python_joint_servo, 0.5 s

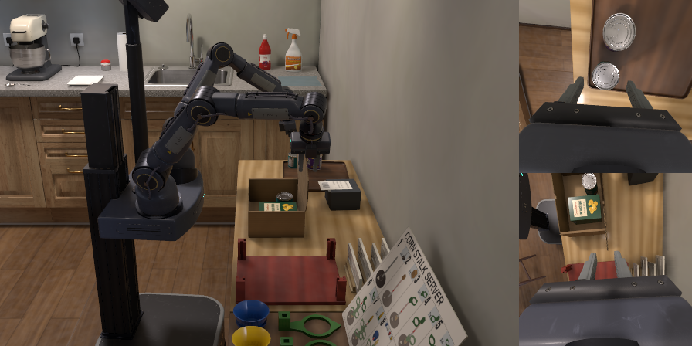R joints 6 36 -5 47 4 99 -103, 559 -289 288, -3 37 -93, 100 8 0, 32. L joints 21 28 -1 89 -20 47 -8, 507 413 99, 18 1 -98, 8 -100 0, 80. Torso joints 476. Base. Camera 527 -1899 938, -6 92 -39, 100 7 0
right.servo_j([0.097, 0.628, -0.083, 0.820, 0.075, 1.731, -1.804])
right.gripper.move(0.032)
left.servo_j([0.368, 0.489, -0.022, 1.547, -0.346, 0.825, -0.138])
left.gripper.move(0.080)
torso.move(0.476)
base.move(0.000, 0.000, 0.000)

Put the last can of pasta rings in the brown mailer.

left.servo_j([0.384, 0.590, -0.040, 1.560, -0.360, 0.707, -0.124])
